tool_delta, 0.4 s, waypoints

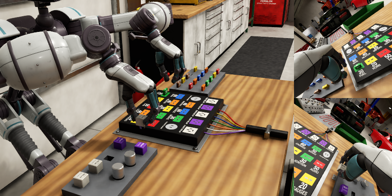R -35 423 855, 2 100 -2, 89 -3 -45, 23, tips 22 37 153, 34 81 155, 9 80 154. L 77 439 1231, 5 100 -2, -89 5 45, 14, tips 22 -42 152, 34 -77 154, 12 -76 154. Base. Camera 525, -2 39 92, 100 4 0

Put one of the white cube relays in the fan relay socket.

R641552501500500500485t502516496i499493498m499493497 L350500502500500500501t500501501i500501501m498500501 B500500500
